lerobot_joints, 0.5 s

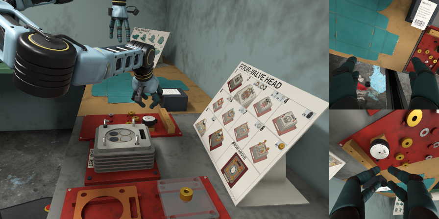R joints 41 65 -52 110 -103 57 76, 506 -218 910, 34 41 -85, -76 65 0, 14, tips 18 -15 131, 19 15 131, -19 15 131, -19 -15 131. L joints 104 32 -90 84 -79 98 -37, 518 134 1090, 0 0 -100, 0 -100 0, 112, tips 19 66 131, 19 -66 131, -19 -66 131, -19 66 131. Torso joints 715. Base. Camera 155 -934 1213, 47 80 -38, 87 -48 7
{"right_j1.pos": 41.3, "right_j2.pos": 65.2, "right_j3.pos": -52.2, "right_j4.pos": 110.0, "right_j5.pos": -103.0, "right_j6.pos": 57.2, "right_j7.pos": 76.5, "right_grip.pos": 13, "right_thumb_x.pos": 18.5, "right_thumb_y.pos": -15.1, "right_thumb_z.pos": 130.9, "right_index_x.pos": 18.6, "right_index_y.pos": 15.2, "right_index_z.pos": 130.6, "right_middle_x.pos": -18.6, "right_middle_y.pos": 14.6, "right_middle_z.pos": 130.7, "right_ring_x.pos": -18.6, "right_ring_y.pos": -15.1, "right_ring_z.pos": 130.7, "left_j1.pos": 103.6, "left_j2.pos": 31.8, "left_j3.pos": -89.9, "left_j4.pos": 83.7, "left_j5.pos": -79.3, "left_j6.pos": 98.5, "left_j7.pos": -37.3, "left_grip.pos": 100, "left_thumb_x.pos": 18.6, "left_thumb_y.pos": 66.1, "left_thumb_z.pos": 131.0, "left_index_x.pos": 18.6, "left_index_y.pos": -66.1, "left_index_z.pos": 131.0, "left_middle_x.pos": -18.6, "left_middle_y.pos": -66.1, "left_middle_z.pos": 131.0, "left_ring_x.pos": -18.6, "left_ring_y.pos": 66.1, "left_ring_z.pos": 131.0, "t1.pos": 714.6, "forward.pos": 0.0, "left.pos": 0.0, "turn_left.pos": 0.0}

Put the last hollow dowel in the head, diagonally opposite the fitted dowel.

{"right_j1.pos": 39.0, "right_j2.pos": 57.7, "right_j3.pos": -53.6, "right_j4.pos": 106.9, "right_j5.pos": -122.5, "right_j6.pos": 52.2, "right_j7.pos": 100.1, "right_grip.pos": 13, "right_thumb_x.pos": 18.5, "right_thumb_y.pos": -15.4, "right_thumb_z.pos": 131.0, "right_index_x.pos": 18.6, "right_index_y.pos": 15.8, "right_index_z.pos": 130.8, "right_middle_x.pos": -18.6, "right_middle_y.pos": 15.1, "right_middle_z.pos": 130.9, "right_ring_x.pos": -18.6, "right_ring_y.pos": -15.8, "right_ring_z.pos": 130.9, "left_j1.pos": 103.6, "left_j2.pos": 31.8, "left_j3.pos": -89.9, "left_j4.pos": 83.7, "left_j5.pos": -79.2, "left_j6.pos": 98.5, "left_j7.pos": -37.3, "left_grip.pos": 100, "left_thumb_x.pos": 18.6, "left_thumb_y.pos": 66.1, "left_thumb_z.pos": 131.0, "left_index_x.pos": 18.6, "left_index_y.pos": -66.1, "left_index_z.pos": 131.0, "left_middle_x.pos": -18.6, "left_middle_y.pos": -66.1, "left_middle_z.pos": 131.0, "left_ring_x.pos": -18.6, "left_ring_y.pos": 66.1, "left_ring_z.pos": 131.0, "t1.pos": 714.6, "forward.pos": 0.0, "left.pos": 0.0, "turn_left.pos": 0.0}
